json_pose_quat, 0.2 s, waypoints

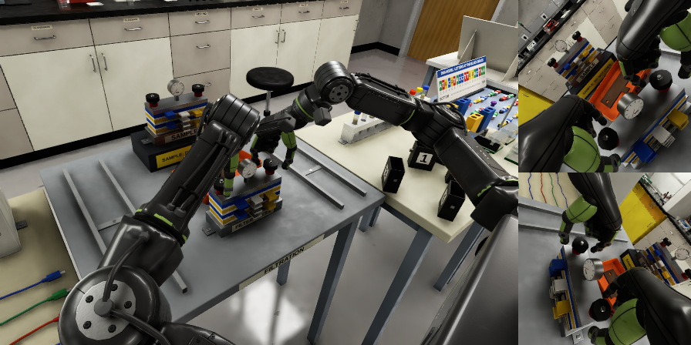R 521 -127 126, -1 0 -100, 81 58 0, 31, tips 15 15 124, 15 78 126, 7 44 74, -10 40 66, -22 39 60. L 541 4 129, 0 0 -100, -91 41 0, 31, tips 15 -15 124, 16 -79 126, 6 -43 74, -10 -40 66, -22 -39 60. Camera 127 369 564, 52 -61 -59, -72 -69 7
{"right": {"position": [0.521, -0.127, 0.126], "rotation": [0.004, -0.456, -0.890, 0.000], "gripper": 0.031, "thumb": [0.015, 0.015, 0.124], "index": [0.015, 0.078, 0.126], "middle": [0.007, 0.044, 0.074], "ring": [-0.010, 0.040, 0.066], "little": [-0.022, 0.039, 0.060]}, "left": {"position": [0.541, 0.004, 0.129], "rotation": [0.001, 0.543, -0.840, -0.001], "gripper": 0.031, "thumb": [0.015, -0.015, 0.124], "index": [0.016, -0.079, 0.126], "middle": [0.006, -0.043, 0.074], "ring": [-0.010, -0.040, 0.066], "little": [-0.022, -0.039, 0.060]}}

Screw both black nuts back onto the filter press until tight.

{"right": {"position": [0.521, -0.128, 0.126], "rotation": [0.003, -0.456, -0.890, 0.001], "gripper": 0.015, "thumb": [0.015, 0.027, 0.124], "index": [0.015, 0.065, 0.126], "ring": [-0.010, 0.041, 0.066], "little": [-0.021, 0.039, 0.060]}, "left": {"position": [0.541, 0.003, 0.128], "rotation": [0.001, 0.543, -0.840, 0.000], "gripper": 0.016, "thumb": [0.015, -0.026, 0.124], "index": [0.015, -0.067, 0.125], "middle": [0.007, -0.043, 0.074], "ring": [-0.010, -0.041, 0.065], "little": [-0.021, -0.039, 0.060]}}
